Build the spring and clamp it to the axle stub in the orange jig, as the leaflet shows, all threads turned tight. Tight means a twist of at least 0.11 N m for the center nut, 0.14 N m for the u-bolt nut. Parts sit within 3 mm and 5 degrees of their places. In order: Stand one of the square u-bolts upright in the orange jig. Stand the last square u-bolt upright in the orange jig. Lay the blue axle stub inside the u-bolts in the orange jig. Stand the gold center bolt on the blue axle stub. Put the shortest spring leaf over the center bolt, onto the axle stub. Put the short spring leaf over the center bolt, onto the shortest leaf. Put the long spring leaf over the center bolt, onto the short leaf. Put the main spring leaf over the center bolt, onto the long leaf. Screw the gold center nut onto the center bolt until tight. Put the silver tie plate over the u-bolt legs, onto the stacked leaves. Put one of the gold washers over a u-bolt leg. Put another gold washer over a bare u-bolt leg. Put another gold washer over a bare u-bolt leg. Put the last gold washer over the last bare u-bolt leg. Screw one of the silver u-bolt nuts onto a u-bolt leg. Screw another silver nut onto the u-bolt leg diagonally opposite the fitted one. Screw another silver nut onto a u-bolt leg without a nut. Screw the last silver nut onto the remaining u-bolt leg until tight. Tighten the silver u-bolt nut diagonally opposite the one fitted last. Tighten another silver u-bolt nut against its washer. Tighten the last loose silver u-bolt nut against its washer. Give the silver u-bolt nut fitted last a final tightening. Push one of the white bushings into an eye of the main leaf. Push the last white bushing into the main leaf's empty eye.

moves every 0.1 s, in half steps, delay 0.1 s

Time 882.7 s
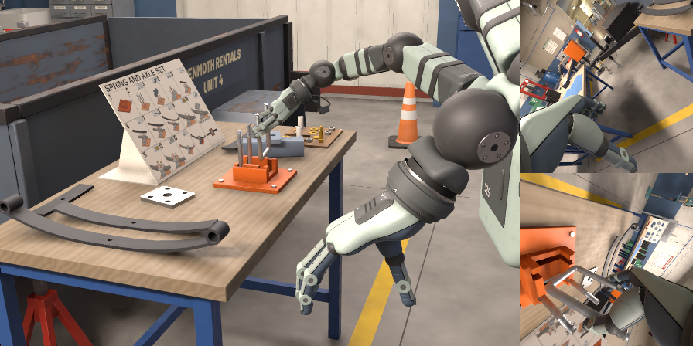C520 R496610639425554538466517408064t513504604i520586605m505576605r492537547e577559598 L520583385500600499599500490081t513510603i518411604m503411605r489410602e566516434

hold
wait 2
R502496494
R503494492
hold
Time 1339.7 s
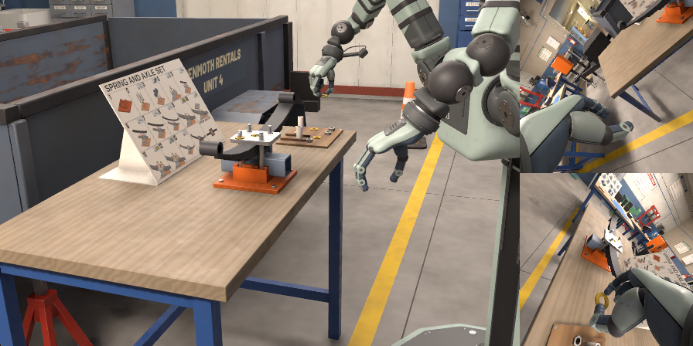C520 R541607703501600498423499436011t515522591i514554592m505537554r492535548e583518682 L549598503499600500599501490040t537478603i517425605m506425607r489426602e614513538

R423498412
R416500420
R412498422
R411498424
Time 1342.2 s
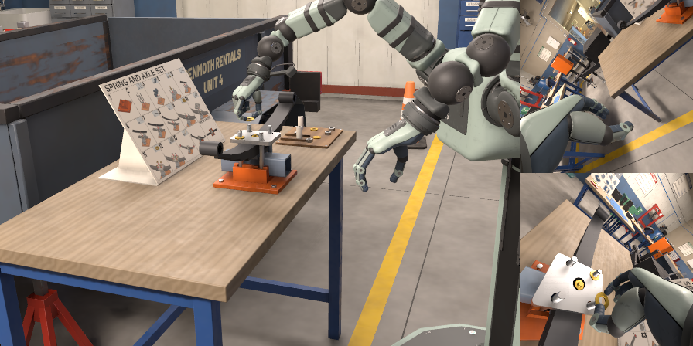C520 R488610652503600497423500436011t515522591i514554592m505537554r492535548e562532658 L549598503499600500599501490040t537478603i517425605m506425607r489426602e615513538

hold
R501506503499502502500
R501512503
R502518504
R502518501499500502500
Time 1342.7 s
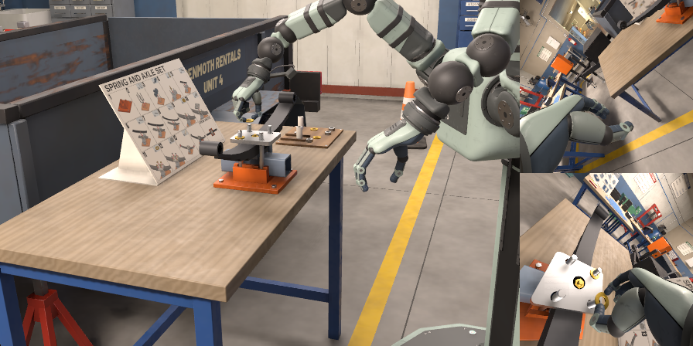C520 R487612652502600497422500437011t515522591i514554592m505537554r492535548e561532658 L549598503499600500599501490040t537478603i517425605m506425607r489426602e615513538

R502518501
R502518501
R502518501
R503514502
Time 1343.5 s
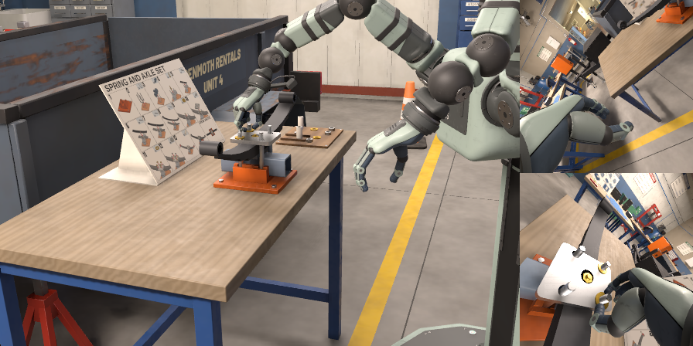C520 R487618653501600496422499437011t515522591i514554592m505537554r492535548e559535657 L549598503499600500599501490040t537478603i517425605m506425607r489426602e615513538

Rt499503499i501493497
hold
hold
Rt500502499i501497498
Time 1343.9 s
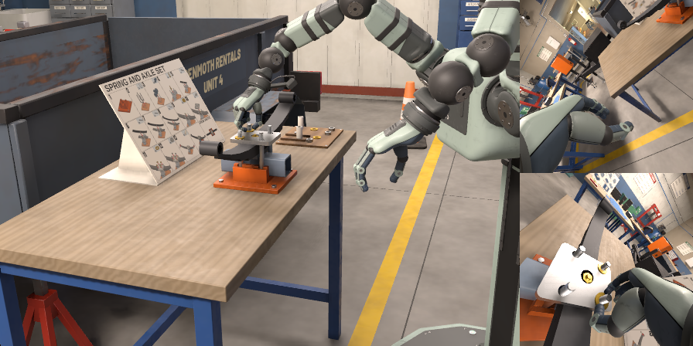C520 R487618653501600496422499437011t514522592i515554592m505537554r492535548e559535657 L549598503499600500599501490040t537478603i517425605m506425607r489426602e615513538

Rt500500499i500501500
hold
Rt500499500i499502501
Rt500498500i500502500
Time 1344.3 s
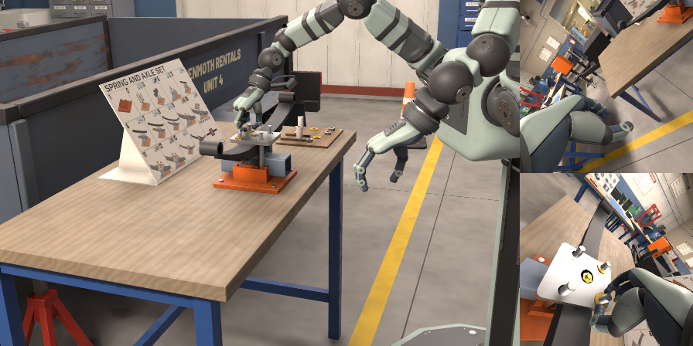C520 R487618653501600497422499437011t514522591i515554592m505537554r492535548e559535657 L549598503499600500599501490040t537478603i517425605m506425607r489426602e615513538

Rt499496500i499505499m500500503r500499503
Rt499493500i499508499m500500505r500499504
Rm500499506r500499505
Rt500497500m500500505r500499504
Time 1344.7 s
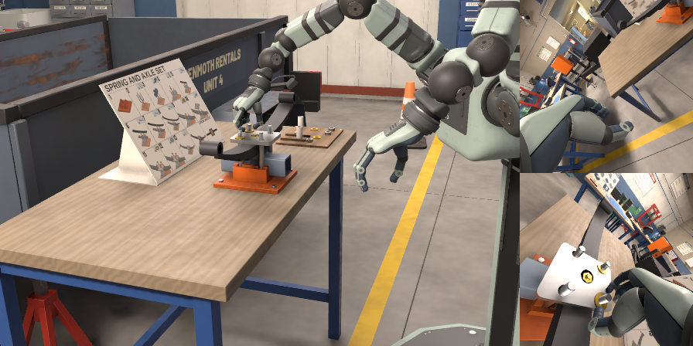C520 R487618653501600497422499437019t514517591i514561592m505537558r492534551e559535657 L549598503499600500599501490040t537478603i517425605m506425607r489426602e615513538

hold
Rm500500502r500500502
R501500503e503494528
Rm500500501e509486549
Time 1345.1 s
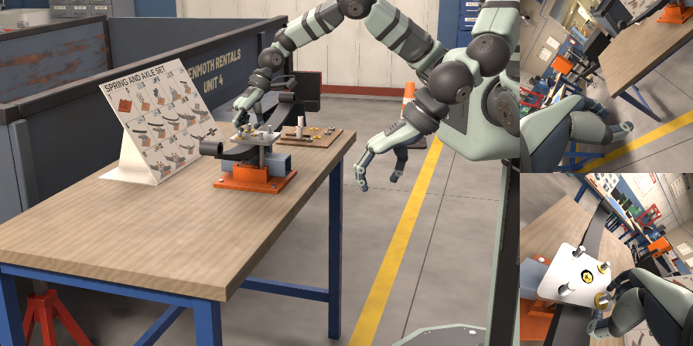C520 R487618653501600497422499437022t514515591i513563592m505536562r492534555e559535657 L549598503499600500599501490040t537478603i517425605m506425607r489426602e615513538

Re512486555
Re511490553
R502498501500502500500e509496553
R502492501e510496544
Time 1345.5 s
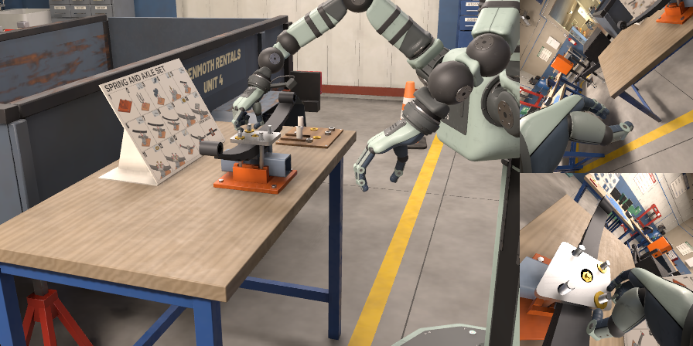C520 R487618653501600496422499437022t514515591i513563592m505537562r492534555e562532668 L549598503499600500599501490040t537478603i517425605m506425607r489426602e615513538

R502474501
R502458501
R503450499
R506456502500498500500
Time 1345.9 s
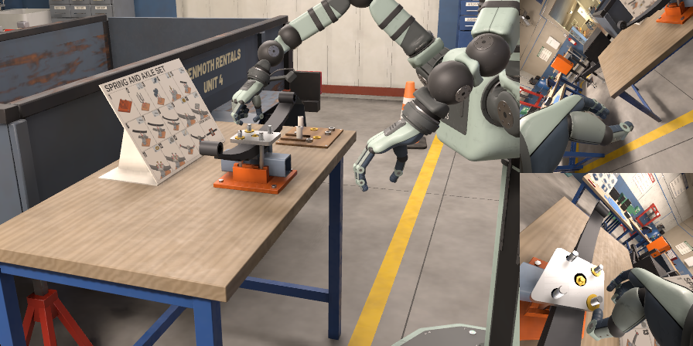C520 R487612653501600496422499437022t514515591i513563592m505537562r492534555e565529674 L549598503499600500599501490040t537478603i517425605m506425607r489426602e615513538

R511468509500496500500
R524478522500492500500
R542486541500486500500
R562490559500480500500e529486533
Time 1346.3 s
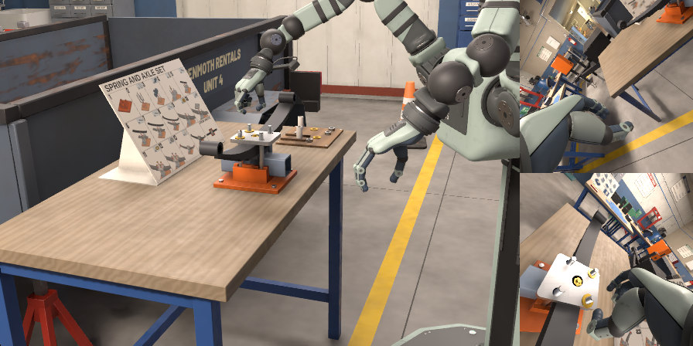C520 R489606655501600497424499435022t514515591i513563592m505537562r492534555e569526676 L549598503499600500599501490040t537478603i517425605m506425607r489426602e615513538

R575494572500474500500e533486541
R582496579500472500500e536488547
R586498581500470500500
R586500581500470500500
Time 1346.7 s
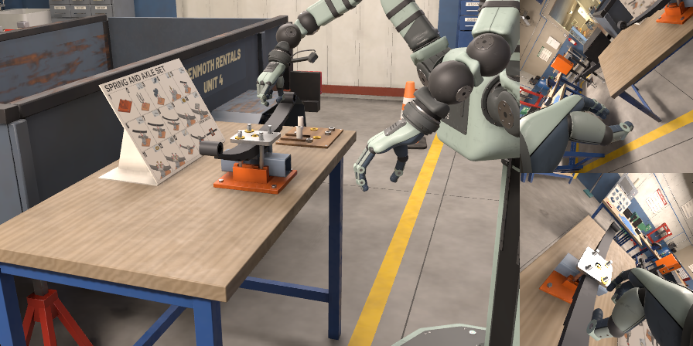C520 R506605671501600497439498421022t514515591i513563592m505537562r492534555e576522684 L549598503499600500599501490040t537478603i517425605m506425607r489426602e615513538

R582500584500470500500
R578500586502468501500
R571498589502466501500
R563498591501464498500e507522545
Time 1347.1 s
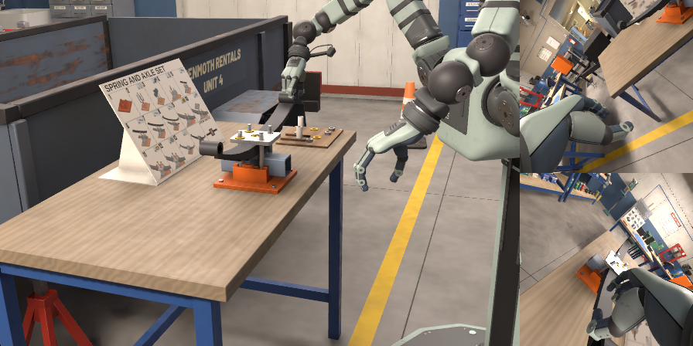C520 R523605689501600497459498409022t514515591i513563592m505537562r492534555e584522694 L549598503499600500599501490040t537478603i517425605m506425607r489426602e615513538

R555500595501462498500e498534551
R548500600502460501500
R538500600502458501500
R530502600500460500500
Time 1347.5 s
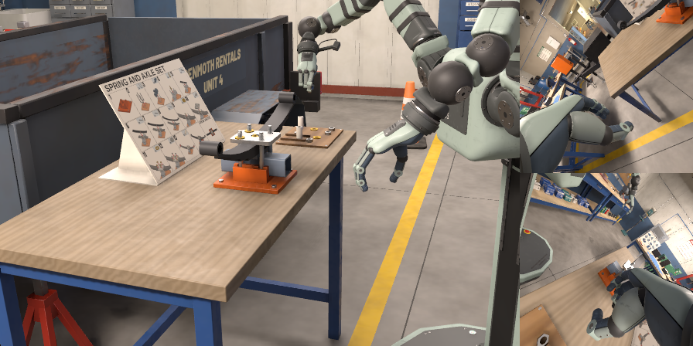C520 R533604709501600497486497401022t514515591i513563592m505537562r492534555e586528706 L549598503499600500599501490040t537478603i517425605m506425607r489426602e615513538

R527512596500462500500
R523530579502468501500e505570555
R517560551503476499500e483550527
R510586525501486498500e464542508
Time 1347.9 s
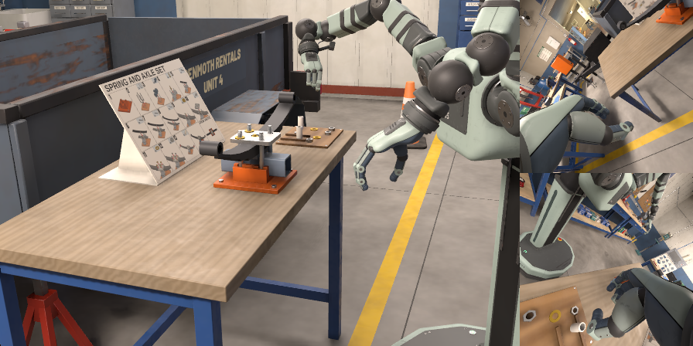C520 R538609728500600497512497401022t514515591i513563592m505537562r492534555e589544722 L549598504499600500599501490040t537478603i517425605m506425607r489426602e615513538

R503604509
R502606501
R503594499
R503572499
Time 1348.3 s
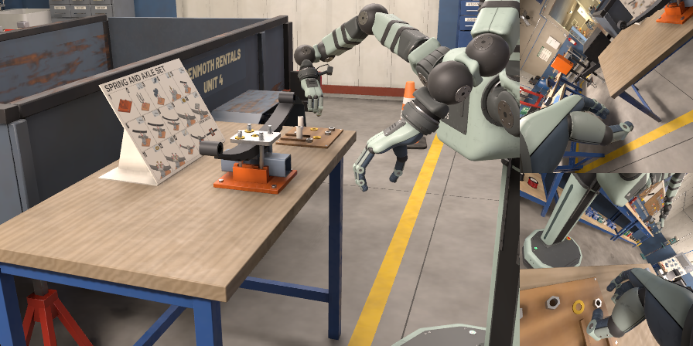C520 R539631730501600497516497401022t514515591i513563592m505537562r492534555e581554723 L549598503499600500599501490040t537478603i517425605m506425607r489426602e615513538

R504548498
R502526497
R502510497
R501502498
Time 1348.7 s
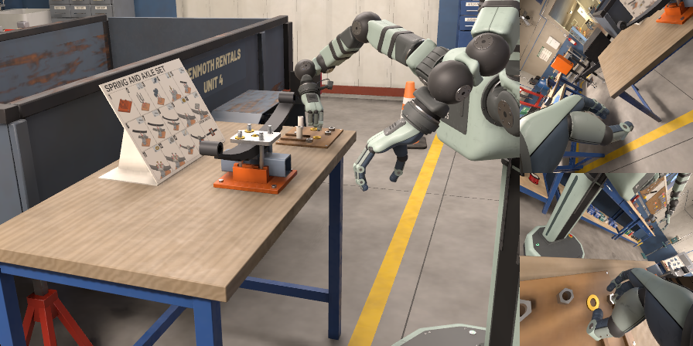C520 R539641730501600497515497401022t514515591i513563592m505537562r492534555e576559722 L549598503499600500599501490040t537478603i517425605m506425607r489426602e615513538

hold
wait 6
R502498497
R503498495
hold
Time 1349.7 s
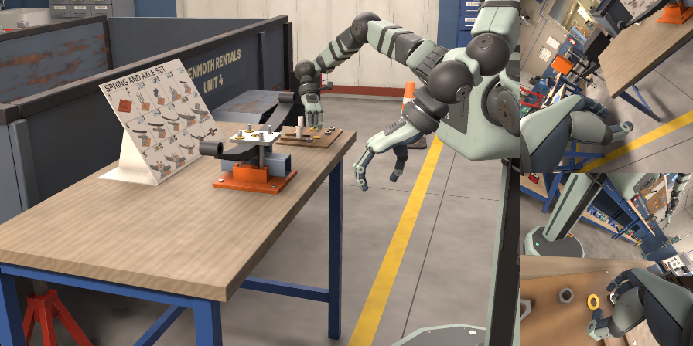C520 R539641730501600497515497401022t514515591i513563592m505537562r492534555e576560722 L549598503499600500599501490040t537478603i517425605m506425607r489426602e615513538

hold
R501506498
R503518499500498500500
R504524498
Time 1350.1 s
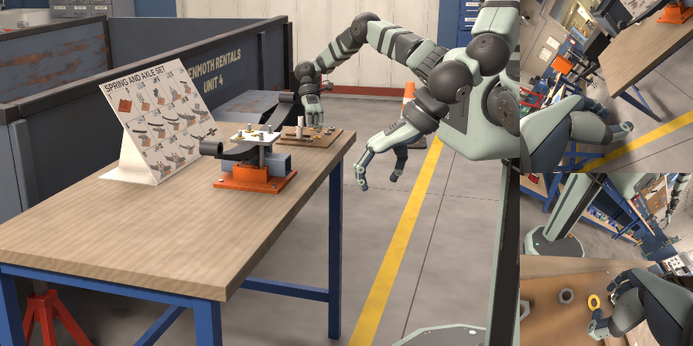C520 R539642730501600497515497401022t514515591i513563592m505537562r492534555e576560722 L549598503499600500599501490040t537478603i517425605m506425607r489426602e615513538

R504522498
R501516498
R501510498
R503504499
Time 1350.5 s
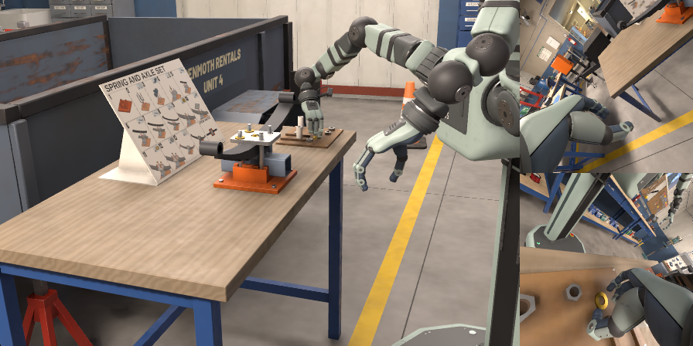C520 R539647730501600497516497401022t514515591i513563592m505537562r492534555e574563722 L549598503499600500599501490040t537478603i517425605m506425607r489426602e615513538

hold
hold
R502498497
hold
hold
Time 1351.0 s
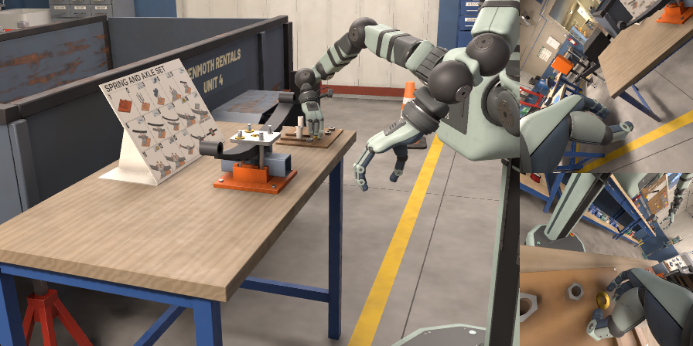C520 R539647730501600497516497401022t514515591i513563592m505537562r492534555e574563722 L549598503499600500599501490040t537478603i517425605m506425607r489426602e615513538

Rt500502500i500498500
Rt501506500i501495500
Ri501495500
Rt500504500i501495500
Ri501495500
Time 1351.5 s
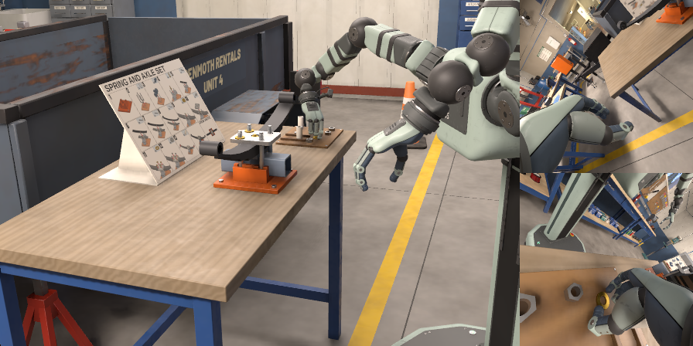C520 R539647730501600497516497401016t514519591i514559592m505537562r492534555e574563722 L549598503499600500599501490040t537478603i517425605m506425607r489426602e615513538

Rt500501500i501495500
Rt500502500i500495500
Rt500503500i500495500
Rt500501499i500498499
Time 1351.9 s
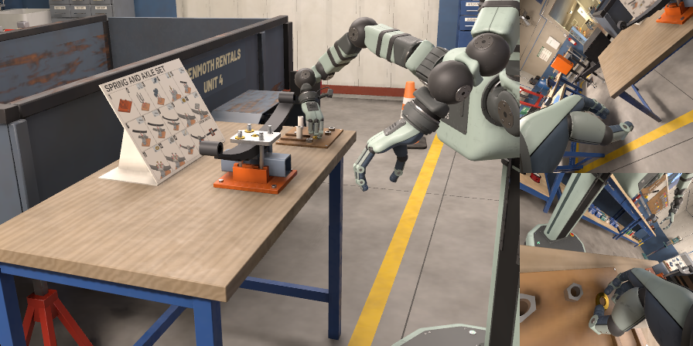C520 R539647730501600497516497401012t514521591i515554592m505537562r492534555e574563722 L549598503499600500599501490040t537478603i517425605m506425607r489426602e615513538

Rt500503498i500496498m500500498r500500498
Ri501496497m500500497
R503496499t501505498i501494498r500500497
R503492499m500500497
R501488498m500500497r500500498
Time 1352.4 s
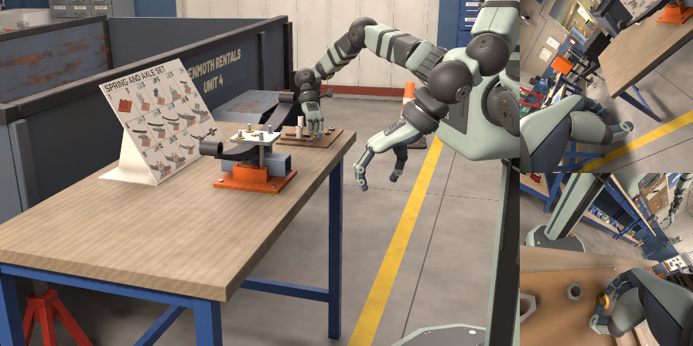C520 R539647730501600497516497401012t514521591i514555592m505537560r492534554e574563722 L549598503499600500599501490040t537478603i517425605m506425607r489426602e615513538

R501484498t500505498r500500498
R503482499
R503480499m500500497r500500498
R501480498
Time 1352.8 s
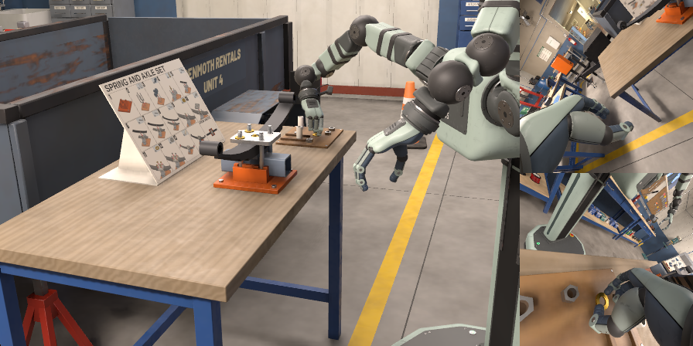C520 R539645730501600497516497401012t515521591i515555593m505537557r492534551e575561722 L549598503499600500599501490040t537478603i517425605m506425607r489426602e615513538

R502480497
R504484498m500501499r500501499
R501490498
hold
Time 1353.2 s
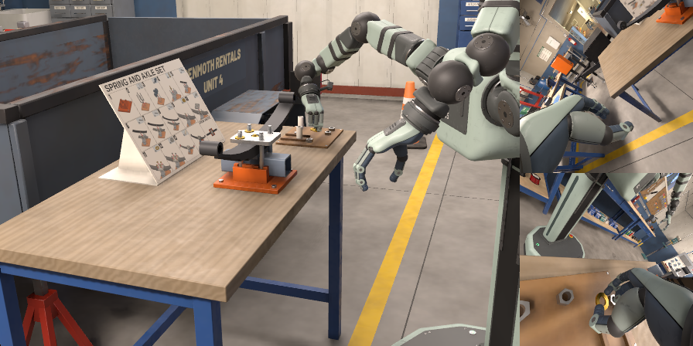C520 R539641730501600497516497401012t514521591i515555593m505537554r492534549e576559722 L549598503499600500599501490040t537478603i517425605m506425607r489426602e615513538

hold
R503498499
hold
R503494499
R504478498
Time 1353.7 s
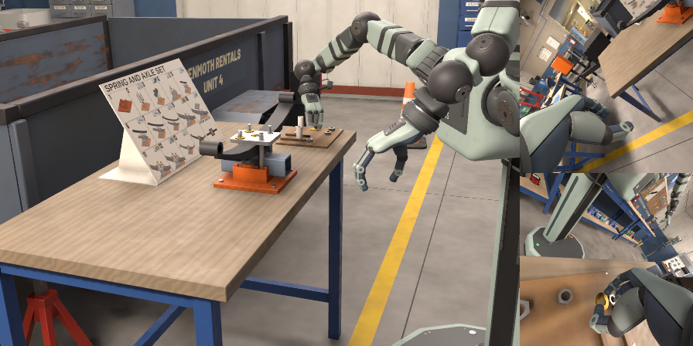C520 R539640730501600497516497401012t514521591i515555593m505538554r492535549e576559722 L549598503499600500599501490040t537478603i517425605m506425607r489426602e615513538

R504458498
R501428498
R501404498
R502390494
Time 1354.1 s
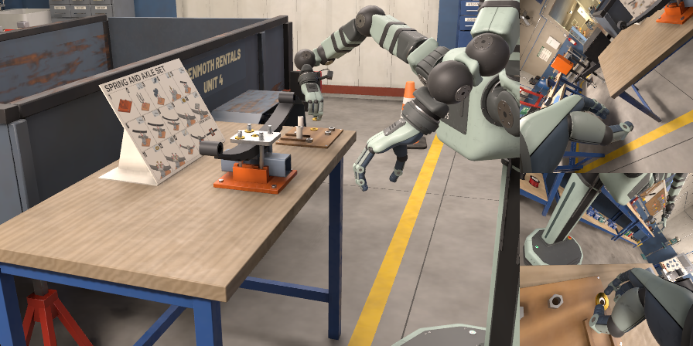C520 R539632730501600497516497401012t514521591i515555593m505538554r492535549e579555722 L549598503499600500599501490040t537478603i517425605m506425607r489426602e615513538

R503392485
R500414462
R495440437
R490468408500500500500
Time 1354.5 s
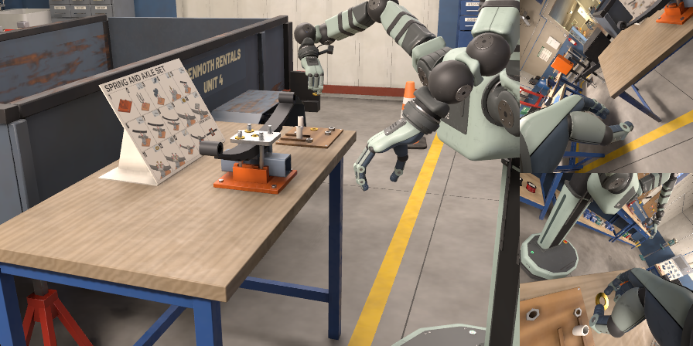C520 R538609725501600497517497401012t514521591i515555593m505538554r492535549e587545721 L549598504499600500599501490040t537478603i517425605m506425607r489426602e615513538

R489488388e474428419
R488498378t499504498i501493497r500501499
R485498376
R475498379499500502500
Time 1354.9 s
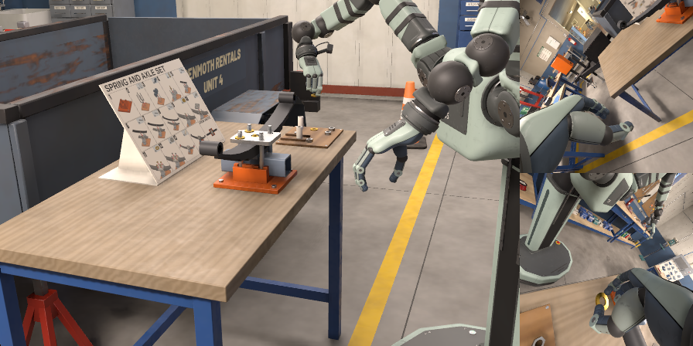C520 R536607701501600498517498401012t514521591i514555593m505538554r492536548e583531706 L549598503499600500599501490040t537478603i517425605m506425607r489426602e614513538

R464500382
R455500385
R448498388
R442498394
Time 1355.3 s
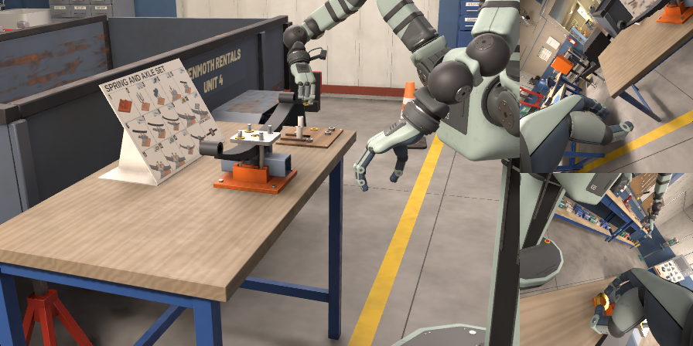C520 R527607676501600498517498401012t513521591i514555593m505538554r492536548e576526692 L549598503499600500599501490040t537478603i517425605m506425607r489426602e615513538

R436498397
R431500401501502503500
R430498402
R430498405
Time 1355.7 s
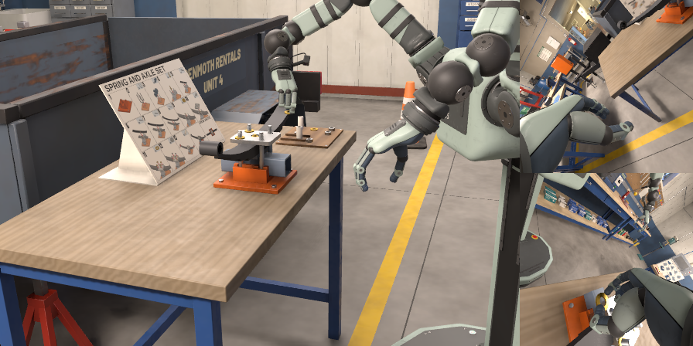C520 R513607655501600499516499401012t513521591i514555593m505538554r492536548e567529684 L549598503499600500599501490040t537478603i517425605m506425607r489426602e615513538

R433498409
R442502420
R456504436
R472508458
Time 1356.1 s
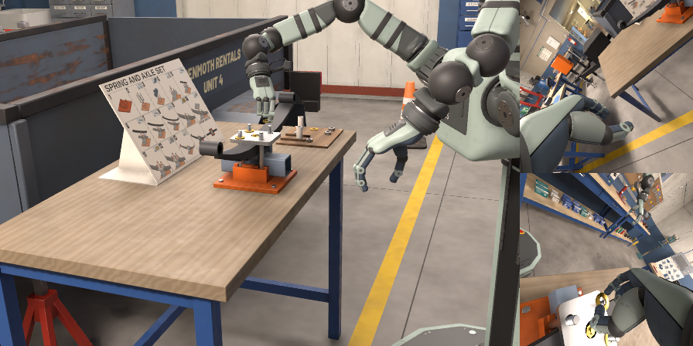C520 R501607638501600499516499401012t513521591i514555593m505538554r492536548e557539677 L549598503499600500599501490040t537478603i517425605m506425607r489426602e615513538

R485512479
R495508492
hold
R502500501
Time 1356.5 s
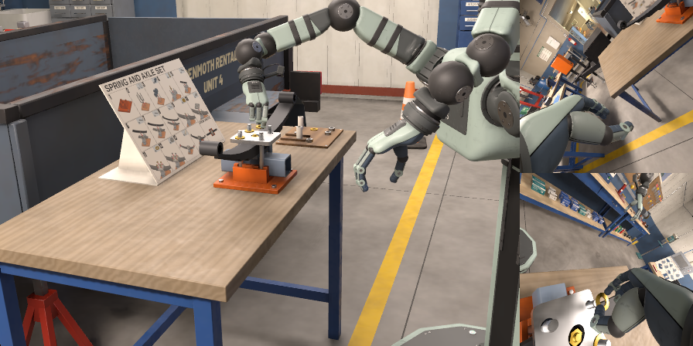C520 R496609631500600499516499401012t513521591i514555593m505538554r492536548e553544674 L549598503499600500599501490040t537478603i517425605m506425607r489426602e615513538

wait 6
R502500504
hold
R503500502
hold
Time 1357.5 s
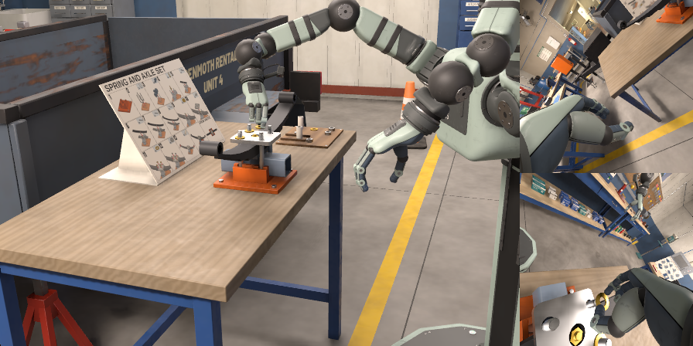C520 R496610632500600499516499401012t513521591i514555593m505538554r492536548e553544674 L549598503499600500599501490040t537478603i517425605m506425607r489426602e615513538

hold
R503504502500498496500
R503512502503498492500
R502518501
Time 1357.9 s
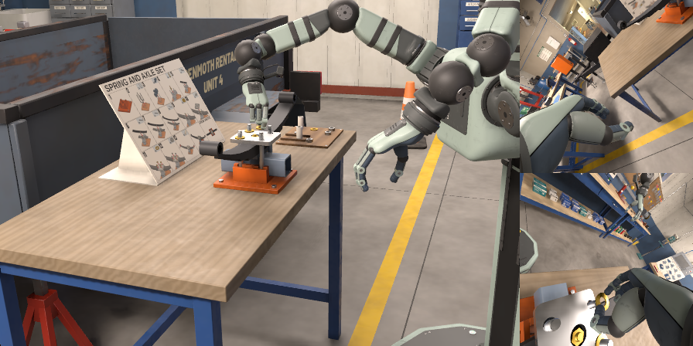C520 R496610632502600499516499401012t513521591i514555593m505538554r492536548e552545675 L549598503499600500599501490040t537478603i517425605m506425607r489426602e615513538

R503520499
R503518499
R504518500
R504516500
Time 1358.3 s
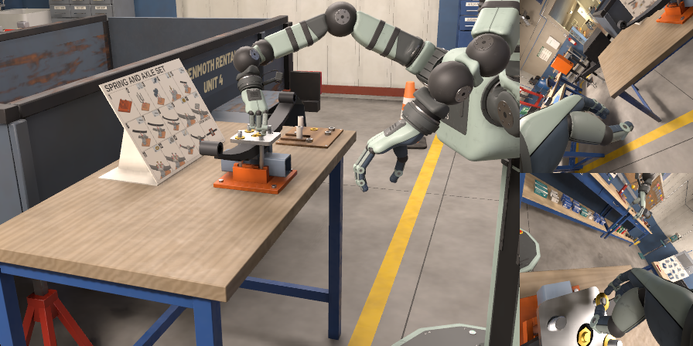C520 R496615632504600500516499401012t513521591i514555593m505538554r492536548e551547674 L549598503499600500599501490040t537478603i517425605m506425607r489426602e615513538

R502514501
R502508501
hold
hold
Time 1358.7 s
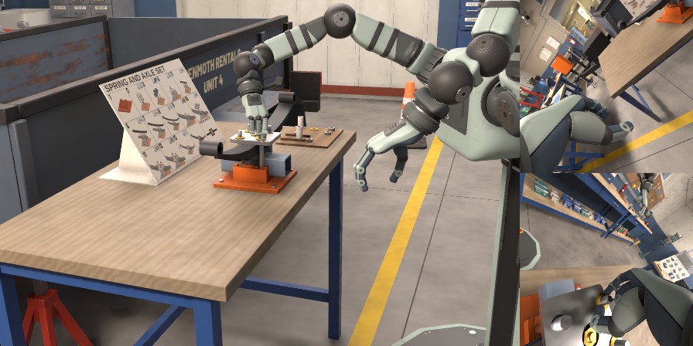C520 R496617632504600500516499401012t513521591i514555593m505538554r492536548e550549673 L549598503499600500599501490040t537478603i517425605m506425607r489426602e615513538

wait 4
Rt500502499i501496498
Rt501500500i500499500
Rt500499500i500501500
hold
Rt500498500i500502500
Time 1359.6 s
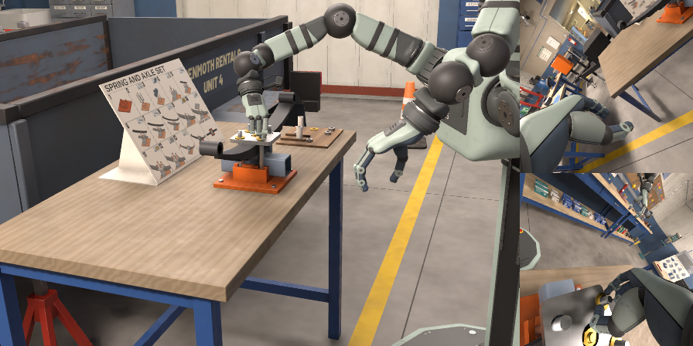C520 R496617632504600500516499401012t514521592i514555593m505538554r492536548e550548673 L549598503499600500599501490040t537478603i517425605m506425607r489426602e615513538

Rt499496499i499506499m500499503r500499503
Rt499493500i499508499m500499506r500499504
Rt500495500m500499506r500499505
Rt501498500m500500505r500499504
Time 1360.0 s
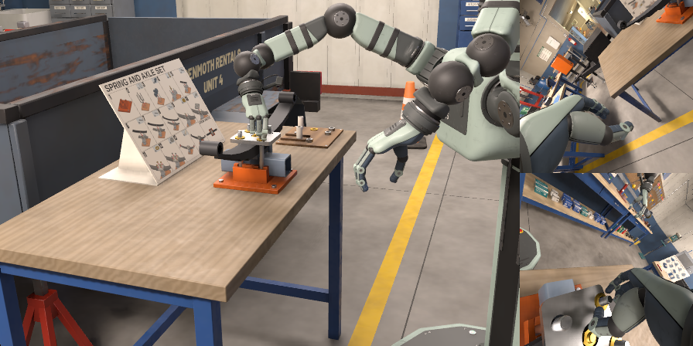C520 R496617632504600500516499401019t513517591i514560592m505537557r492535550e550548673 L549598503499600500599501490040t537478603i517425605m506425607r489426602e615513538

Rm500500503r500499503
R502490501t500501499r500499502
R502470501
R503460502r500500501
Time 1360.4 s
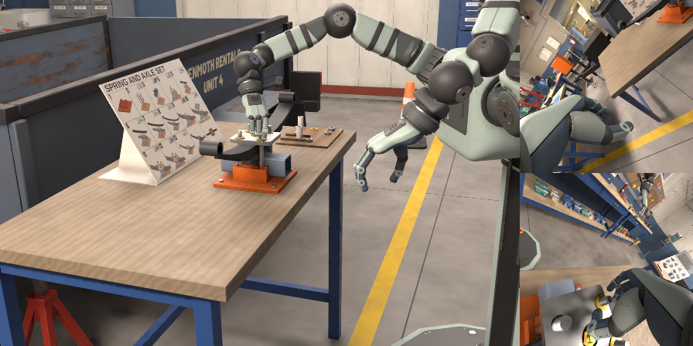C520 R496617632504600500516499401022t514515591i513563592m505536562r492534554e550548674 L549598503499600500599501490040t537478603i517425605m506425607r489426602e615513538

R505462503
R512474515498502499500
R522488533
R535498556500504500500
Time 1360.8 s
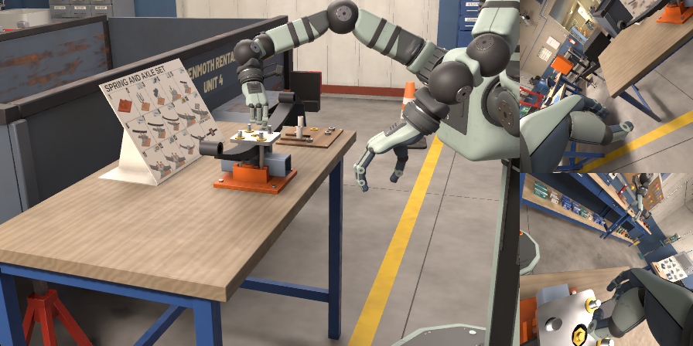C520 R496610632504600500516499401022t513515590i513563592m505536562r492534555e552545675 L549598503499600500599501490040t537478603i517425605m506425607r489426602e615513538

R549500579499504502500
R561498597499506502500
R568498605500506500500
R568498608500506500500
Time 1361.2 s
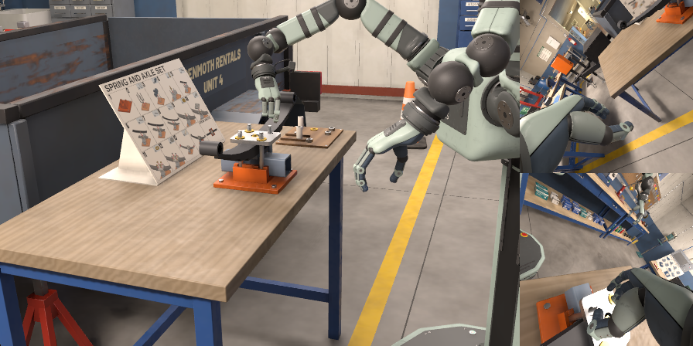C520 R506609648503600499513498401022t513515590i513563592m505536562r492534555e560536682 L549598503499600500599501490040t537478603i517425605m506425607r489426602e615513538

R568500608500506500500
R566500609500506500500
R564498610501506498500
R559498612501506498500
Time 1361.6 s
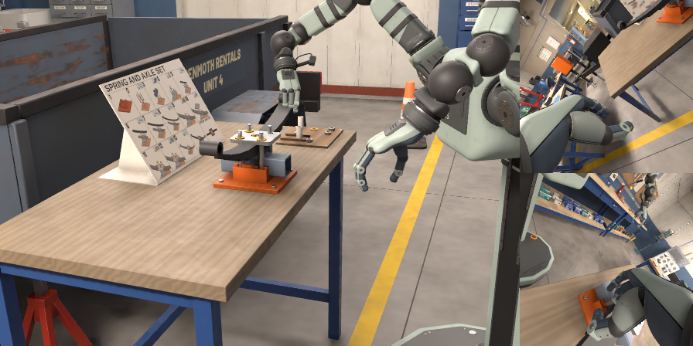C520 R520609671502600498508498400022t513515590i513563592m505536562r492534555e571529689 L549598503499600500599501490040t537478603i517425605m506425607r489426602e615513538

R554500616500506500500
R547500619500506500500
R539500620502508501500
R531498622502508501500
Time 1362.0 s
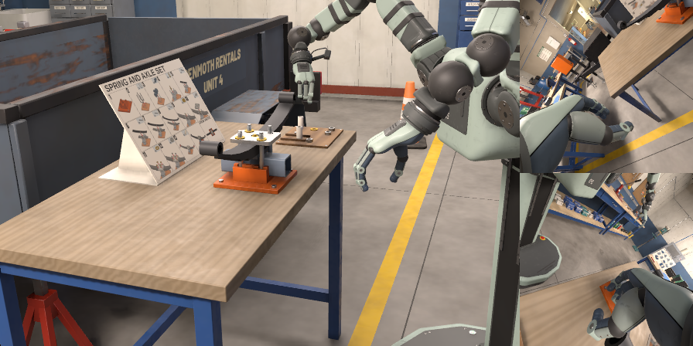C520 R531609696502600497503497400022t513515590i513563592m505536562r492534555e579529701 L549598503499600500599501490040t537478603i517425605m506425607r489426602e615513538

R528498623500508500500
R523498624500508500500
R515500624502508501500
R512500622502508501500e533578564
